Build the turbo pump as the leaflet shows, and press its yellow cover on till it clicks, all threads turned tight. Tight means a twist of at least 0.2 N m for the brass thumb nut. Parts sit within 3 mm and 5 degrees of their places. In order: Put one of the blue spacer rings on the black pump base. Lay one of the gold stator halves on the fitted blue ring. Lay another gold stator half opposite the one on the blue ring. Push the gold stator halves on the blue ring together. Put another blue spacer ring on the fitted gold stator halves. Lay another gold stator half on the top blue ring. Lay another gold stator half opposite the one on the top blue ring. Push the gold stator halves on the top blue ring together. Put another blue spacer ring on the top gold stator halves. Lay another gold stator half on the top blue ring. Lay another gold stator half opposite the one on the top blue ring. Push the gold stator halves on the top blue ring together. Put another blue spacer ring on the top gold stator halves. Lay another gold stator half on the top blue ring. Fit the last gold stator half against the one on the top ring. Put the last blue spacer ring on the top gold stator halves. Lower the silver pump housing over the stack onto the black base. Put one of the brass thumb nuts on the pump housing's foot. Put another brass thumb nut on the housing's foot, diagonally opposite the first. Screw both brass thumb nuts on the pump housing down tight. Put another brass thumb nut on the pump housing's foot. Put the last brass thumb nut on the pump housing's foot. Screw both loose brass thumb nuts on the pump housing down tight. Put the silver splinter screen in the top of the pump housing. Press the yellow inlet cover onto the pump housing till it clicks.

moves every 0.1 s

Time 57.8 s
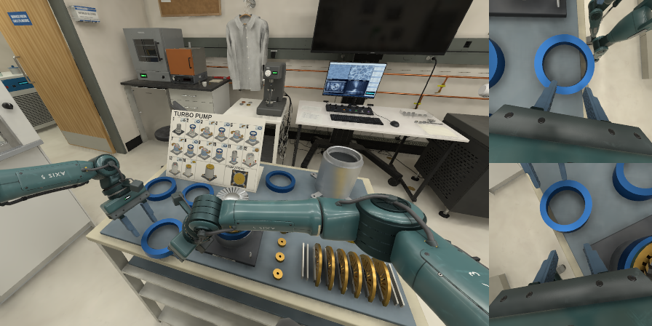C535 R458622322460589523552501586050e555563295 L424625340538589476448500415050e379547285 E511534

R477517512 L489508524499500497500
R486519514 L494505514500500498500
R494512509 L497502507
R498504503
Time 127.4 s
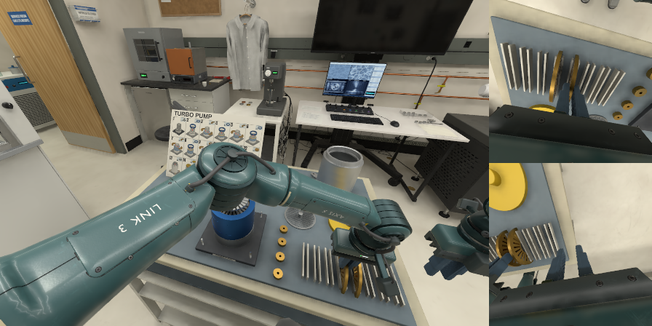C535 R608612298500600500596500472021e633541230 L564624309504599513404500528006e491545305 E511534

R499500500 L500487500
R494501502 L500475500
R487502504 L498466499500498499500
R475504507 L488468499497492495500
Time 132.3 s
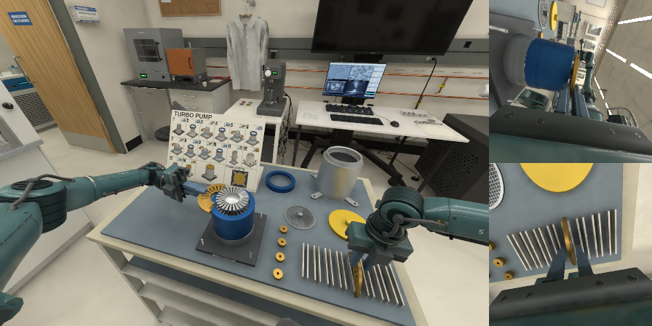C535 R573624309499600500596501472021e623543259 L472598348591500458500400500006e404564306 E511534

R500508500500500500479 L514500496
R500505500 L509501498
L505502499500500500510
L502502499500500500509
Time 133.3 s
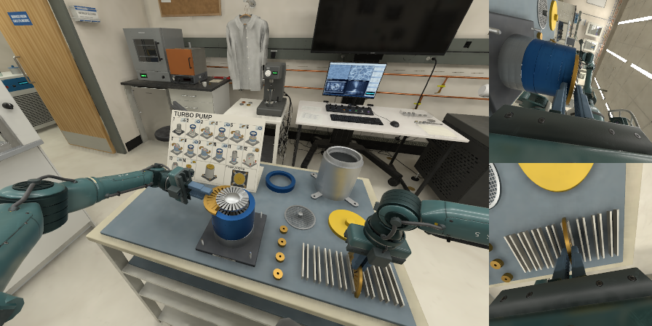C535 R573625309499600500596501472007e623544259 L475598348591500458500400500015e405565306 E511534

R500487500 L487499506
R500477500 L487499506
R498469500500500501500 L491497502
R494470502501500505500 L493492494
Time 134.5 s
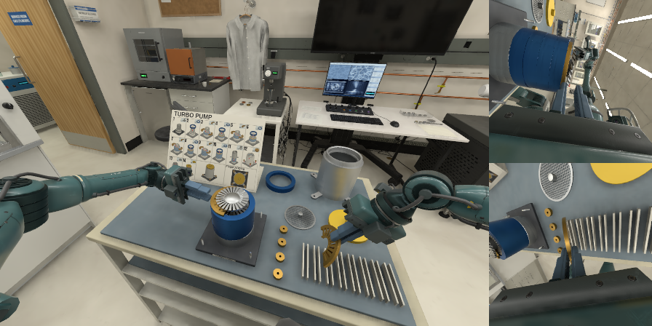C535 R555607317452587513583550476007e627544252 L476594343591500458500400500015e399561304 E511534

R479494510505500517500 L508500499
R479494510505500517500 L505500499
R479494509505500517500 L501500500
R479494509505500518500 L497500501
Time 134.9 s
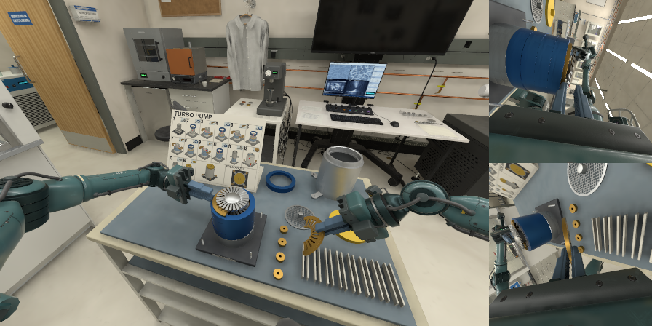C535 R545604321431570519567571481007e627550251 L477594343591500458500400500015e400561304 E511534

R480493509505500518500 L494500502
R480493509505500518500 L491500502
R479493510505501518500 L491499502
R480493510506501517500
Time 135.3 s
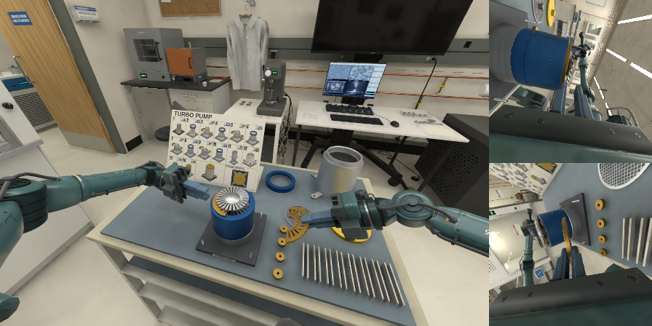C535 R536601325416548525545588486007e625559252 L474594344591500458500400500015e399561304 E511534

R481492509506500517500
R481492509505500518500 L500500500
R481493509505500518500
R481493508505500517500
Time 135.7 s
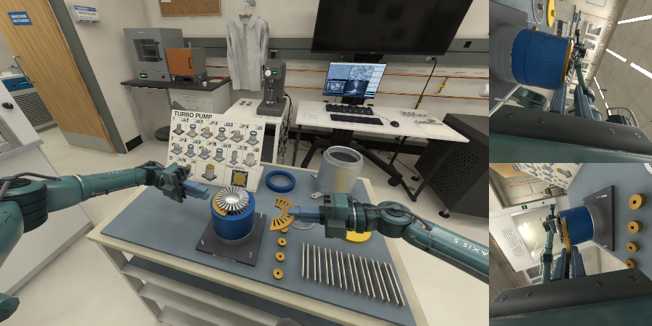C535 R528598329406521527520598494007e621572253 L473594344591500458500400500015e399561304 E511534

R481493508505500517500
R480496508505500515500
R480500508503500512500
R482504507502500506500
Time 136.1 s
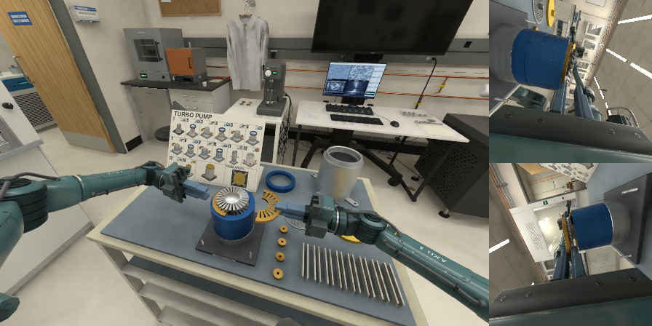C535 R519597333404500528500600500007e612585255 L474594344591500458500400500015e399561304 E511534

R486507505501500502500
R492505502
hold
hold
R500500500
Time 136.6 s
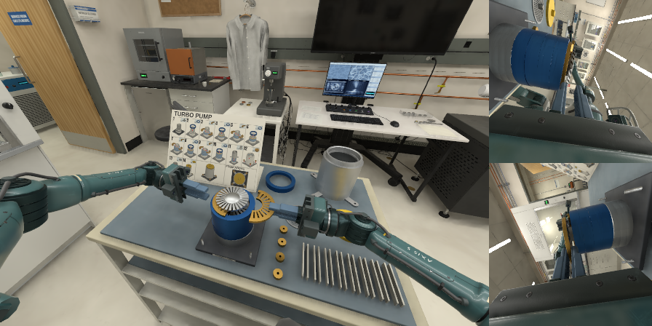C535 R516599334404499528500600500007e608588256 L474594344591500458500400500015e399561304 E511534

hold
hold
R497502502
R493503503499501500500
R489502504
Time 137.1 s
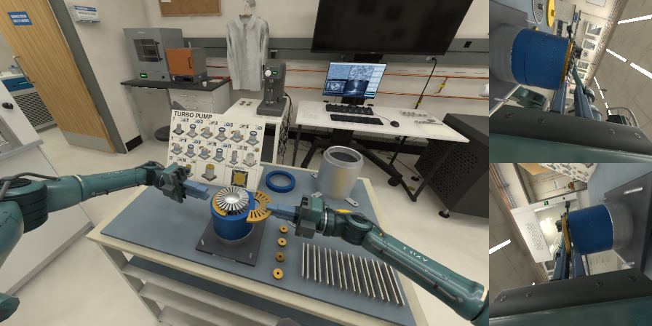C535 R514599335404500529500600500007e607588257 L474594344591500458500400500015e399561304 E511534

R486500504500500499500
R485500505
R486500504
R490502502
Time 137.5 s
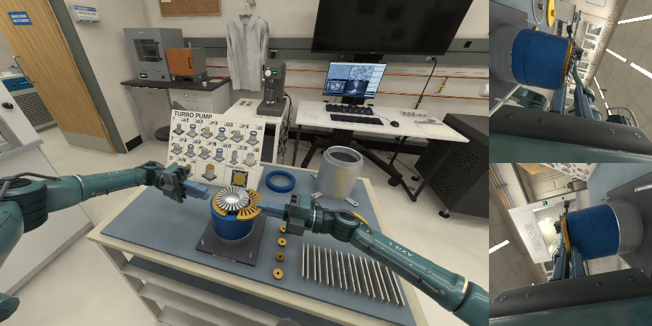C535 R507599337404500528500600500007e604589261 L474594344591500458500400500015e399561304 E511534

R496502501500500500510
R499501501500500500509
hold
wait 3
R501500499
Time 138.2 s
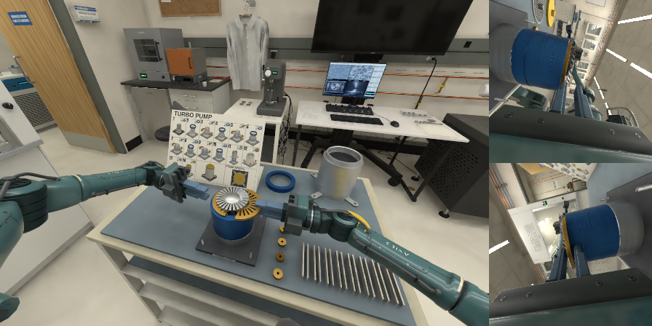C535 R507600337404501528501600500016e603589262 L473594344591500458500400500015e399561304 E511534

R507500498
R514500496
R514500496
R509498497
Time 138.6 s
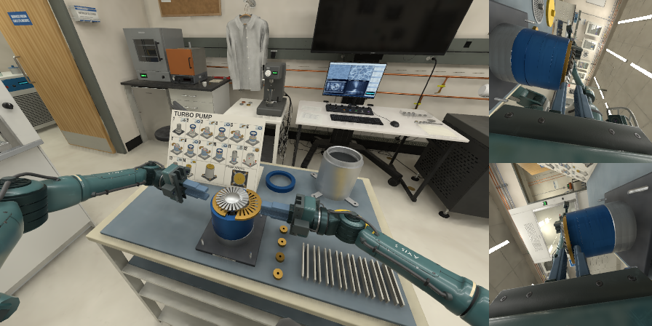C535 R511600336404501528501600500016e606589259 L473594344591500458500400500015e399561304 E511534

R504492499
R501488500
R497491501
R493497502
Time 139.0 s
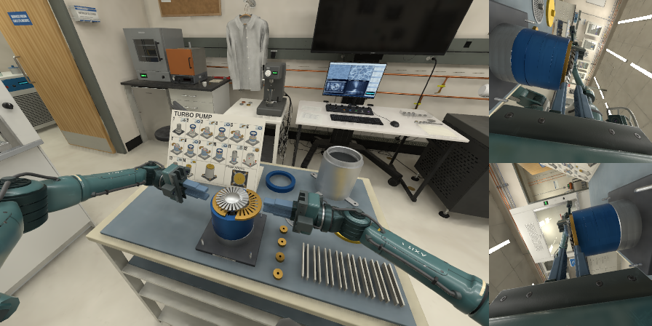C535 R512596336404501528501600500016e607587259 L473594344591500458500400500015e399561304 E511534

R490500502
R489500503
R489500503
R489500503
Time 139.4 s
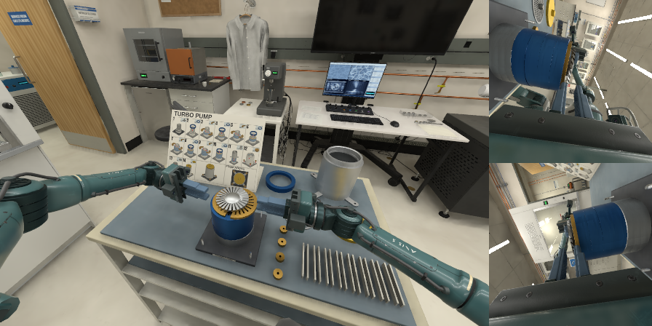C535 R507596337404501528500600500015e605587262 L474594344591500458500400500015e399561304 E511534

R491500503
R493500503
hold
hold
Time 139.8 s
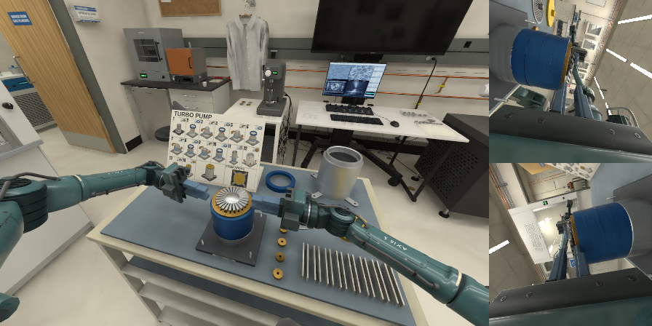C535 R505596338404501528501600500015e603588263 L473594344591500458500400500015e399561304 E511534

R502500499
R506499498
R508499498
R508499498
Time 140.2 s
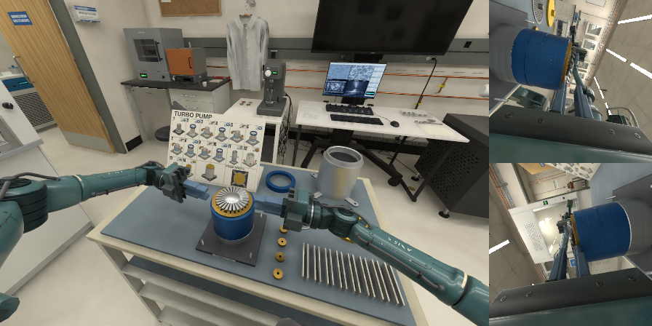C535 R507596337404501528501600500016e604587262 L473594344591500458500400500015e399561304 E511534

R505500499
hold
hold
hold
hold
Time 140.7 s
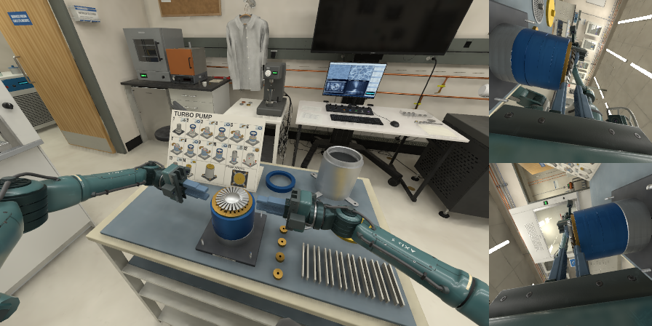C535 R508596337404501528501600500016e605587262 L473594344591500458500400500015e399561304 E511534

R507497495 L494499501
R514493489 L489497503
R519487477 L492497502
R521483466
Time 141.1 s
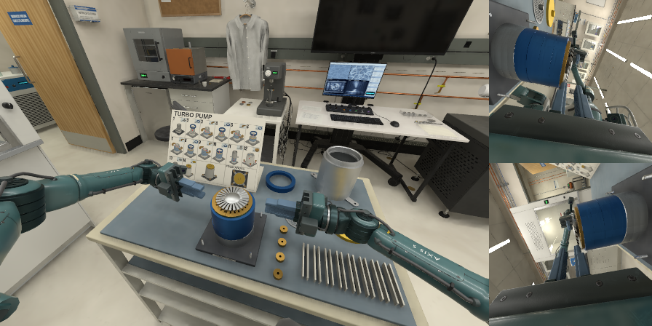C535 R514592329404501528501600500016e611585256 L470593345591500458500400500015e399561303 E511534

R520482465
R515484471
R510489479
R506494488
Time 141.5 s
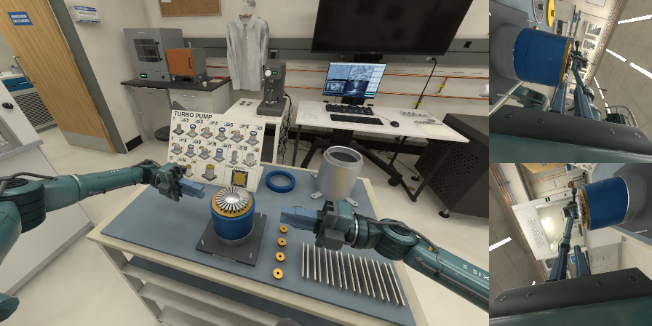C535 R520586318404501529501600500016e620580245 L471593345591500458500400500015e398561304 E511534

R503497495
R501499498
hold
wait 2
B500502505
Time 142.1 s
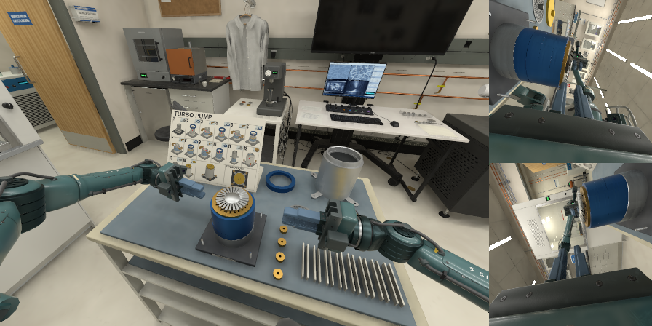C535 R521585317404500528500600500016e621579244 L471593345591500458500400500015e398561304 E511534

B499506518
B498511535
B498515550
B498518559
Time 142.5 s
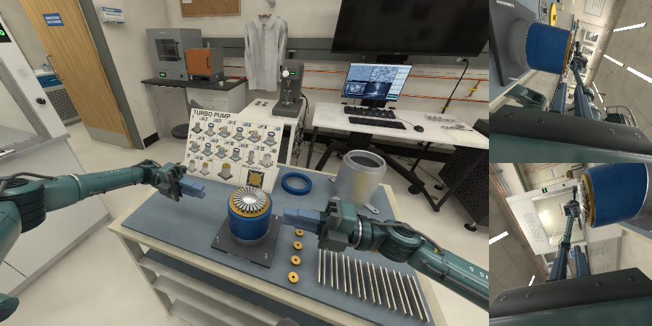C535 R521585317404500528500600500016e621579244 L471593345591500458500400500015e398561304 E511534

B497518560
B497516552
B498512541
B500507523
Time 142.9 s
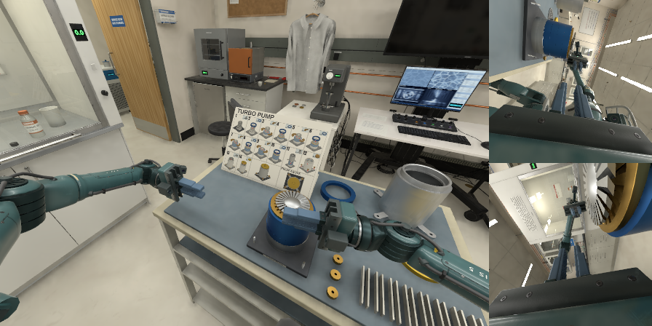C535 R521585317404501528501600500016e621579244 L471593345591500458500400500015e399561304 E511534

hold
hold
hold
hold
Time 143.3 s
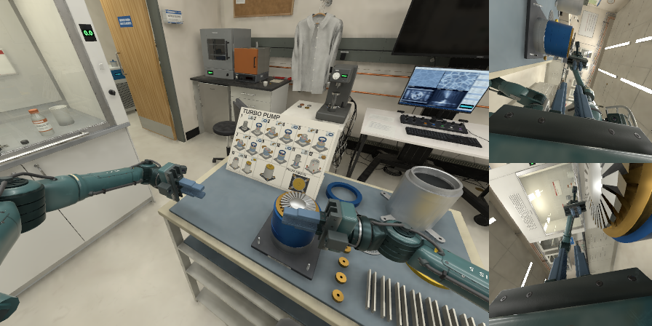C535 R521585317404500528500600500016e621579244 L471593345591500458500400500015e398561304 E511534

hold
hold
hold
R506499501501501498517 L500501501503500500500
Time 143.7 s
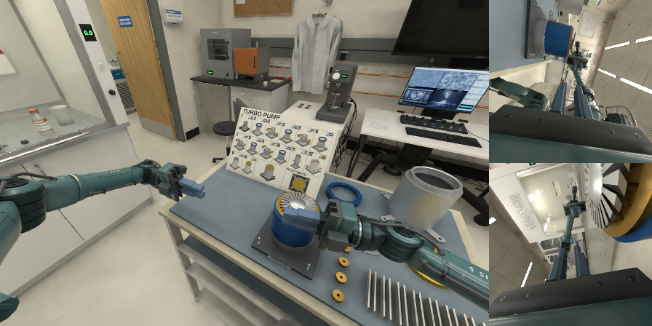C535 R521585317404501528501600500016e621579244 L471593345591501458500400499015e398561304 E511534

R513497503502501495500 L499503502507501501535
R525495506503502490500 L499506504513502502500
R536494509505503485500 L499509507519502502500
R542495513506503481500 L498511509525504503500
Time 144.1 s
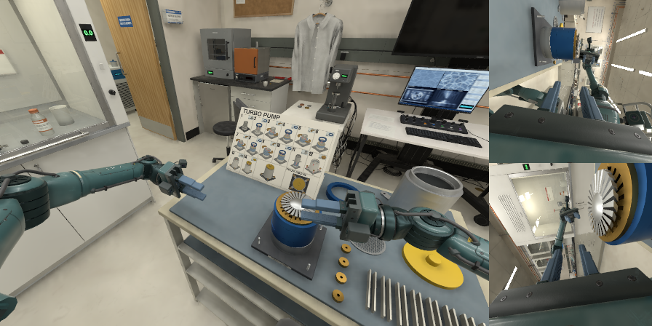C535 R534583320407516532519598506033e626570241 L470596347589513457502403476042e400560305 E511534

R545498517506504479500 L496513510529506503500
R545504522507504479500 L496514511530509503500
R542510526507503479500 L496514511530510504500
R540516530506502479500 L496514511529512504500
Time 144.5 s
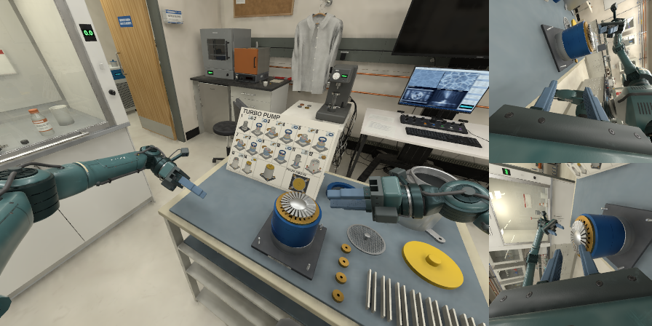C535 R554586331418541540550586513033e629559240 L468602352582537457500424435050e403558307 E511534

R538521534506502478500 L496514511529514504500
R535525537506502478500 L496514511527516504500e511492508
R533526538506502478500 L495514511526517504500e511492508
R530528538506502478500 L494513511526519504500e511493508
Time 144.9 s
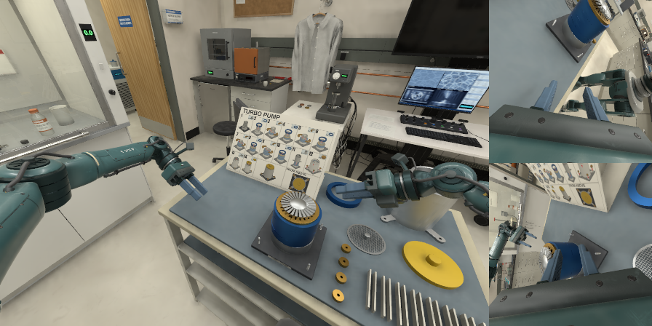C535 R569597347437562546575563519033e627558249 L466608357569559458483457411050e407555310 E511534

R526530539506501478500 L494513512525521504500
R523532540505501478500 L495514512523522504500
R520533540505501478500 L495513511521523504500
R516535540505501477500 L494512511519524505500
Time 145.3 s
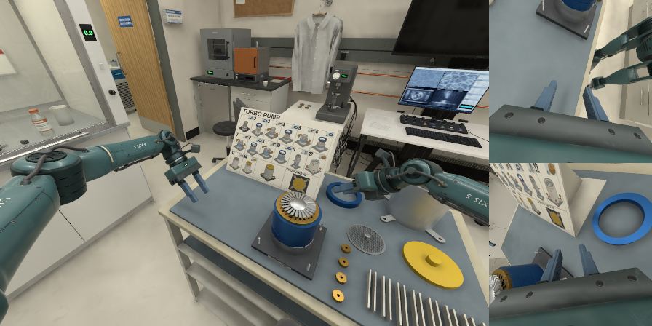C535 R580611364460576551592533522033e620559262 L464614362551577461454486412050e413554314 E511534

R513535540505501478500 L494511511518523505500
R511532537504501480500 L495510510515521504500
R509527531503500483500 L496508508511518504500
R505518522502500488500 L497505505506512503500
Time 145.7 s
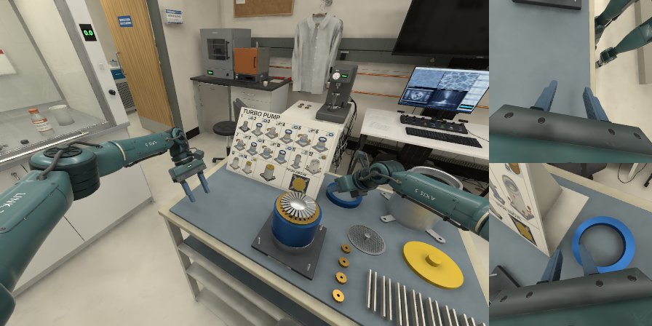C535 R585624379483582555597505523033e608561275 L462619366534587465430499429050e419553316 E511534

R502512513501500492500 L499503503504507502500
R501505506
hold
hold
R499501500
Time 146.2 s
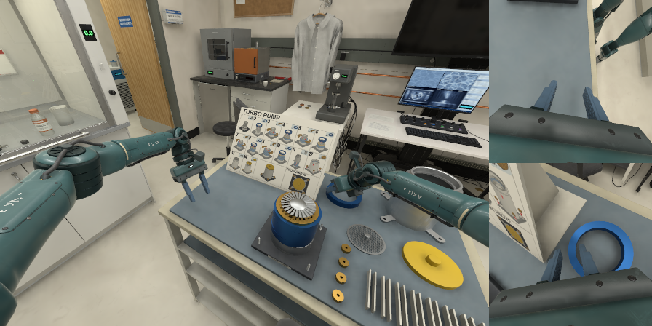C535 R585626381487582555597500523033e603562279 L462619367532588466427500432050e420552316 E511534

hold
hold
hold
R500504500
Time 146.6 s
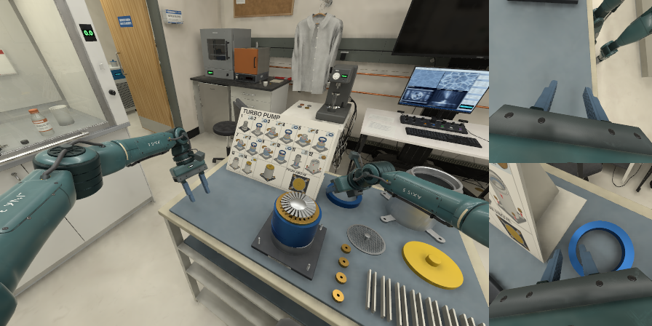C535 R585626381487582556597500523033e603562279 L462619367532588466427500431050e420552316 E511534

R500510500
R500516500
R500518500
R499515501501501500500
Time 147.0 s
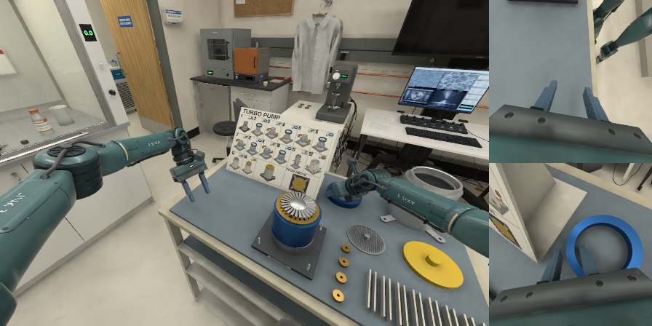C535 R585633381487582556597500523033e601565279 L462619367532588466427500431050e420552316 E511534

R499511500501501500468
R500506500500500500500
hold
hold
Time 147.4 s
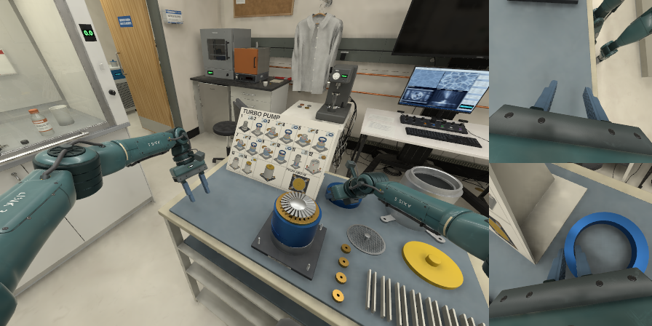C535 R585635381487582556597500523018e600567280 L462619367532588466427500431050e420552316 E511534

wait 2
R500499500
R500491500
R499481499500500499500
R496467494501499497500
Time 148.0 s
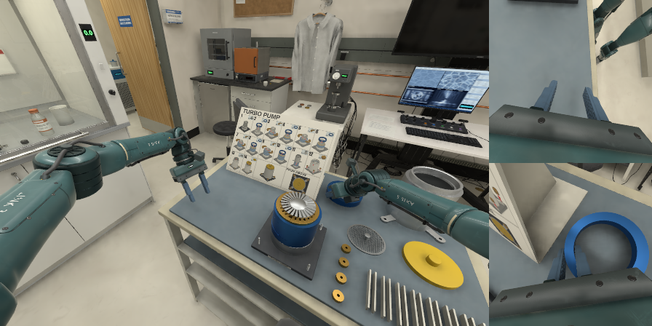C535 R585632381487582556597500523018e602564279 L462619367532588466427500431050e420552316 E511534

R491459488500497494500
R487454483500495491500e519467492
R483453479500494490500
R483453477500494489500
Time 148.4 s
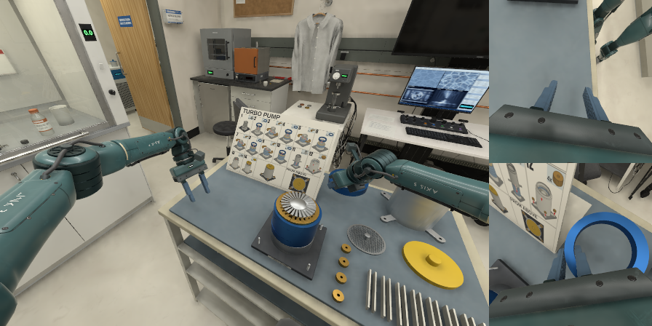C535 R579613374493583555595489529018e610552275 L462619367532588466427500431050e420552316 E511534

R482453477500494489500
R480455478500494490500
R476457480500493492500 L499500500
R471462483500492496500
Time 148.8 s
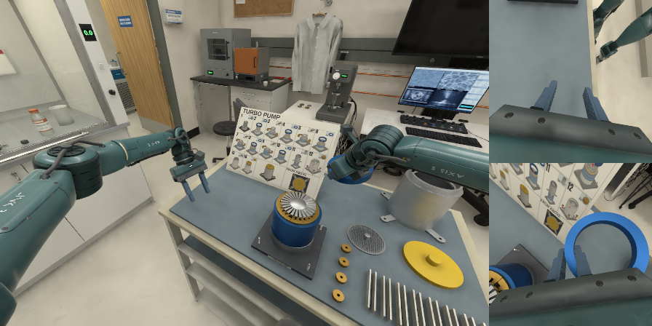C535 R570593365500583555590476537018e613541273 L461619367532588466427500431050e420552316 E511534

R466468487499492500500
R458474492500491504500
R452479495501490508500e490492509
R446485498501490512500
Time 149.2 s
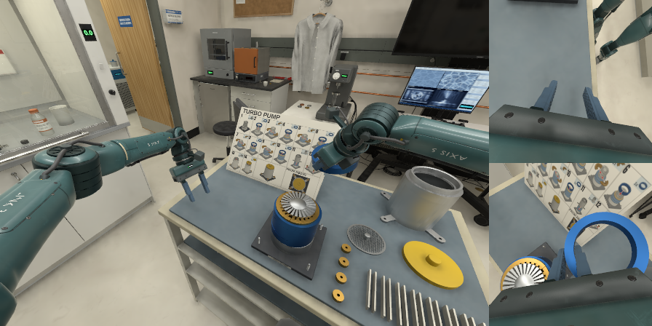C535 R552581361487583554585481549018e610536275 L461619367532588466427500431050e420552316 E511534

R443489500501490515500
R442493499501491515500
R444495497501492514500
R446499492500493511500
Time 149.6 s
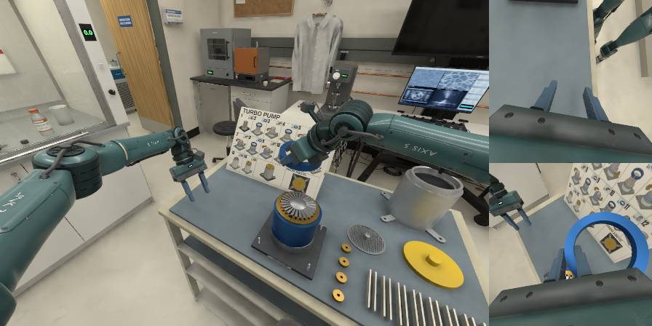C535 R527578360462577551580499560018e603540282 L461619367532588466427500431050e420552316 E511534

R449503487499495507500
R451508482498496503500
R455512479497498500500e478499513
R456517474496500498500e474496514
